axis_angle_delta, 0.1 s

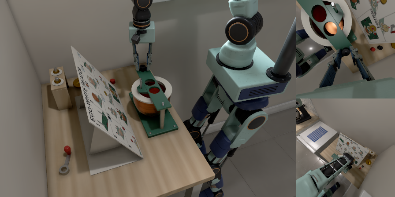R 400 -84 169, 0 0 -100, 97 -22 0, 31. Base. Camera 574 720 758, -17 -70 -69, -97 24 0

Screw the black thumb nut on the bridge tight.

position: 0.0 -0.1 0.1; rotation: -0.63 -0.66 0.40 0.2; gripper: 3.9
base: 0.0 0.0 0.0
